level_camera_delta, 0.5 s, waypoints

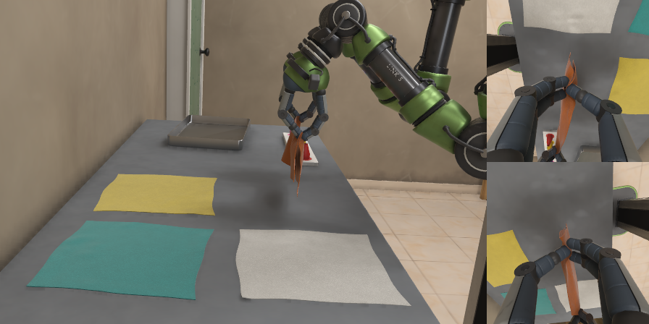R 146 218 1171, 0 100 0, 99 0 -13, 0, tips 0 -5 142, 12 7 144, -12 8 144. L 131 218 977, 0 100 0, -100 0 2, 0, tips 0 6 142, 12 -7 144, -12 -8 144. Base. Camera 397, 1 28 96, 100 -5 0

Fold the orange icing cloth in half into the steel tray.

R488499501t500521487i500484491m500483492 L488499500500500501500t500480488i500516492m500517491 B500500500
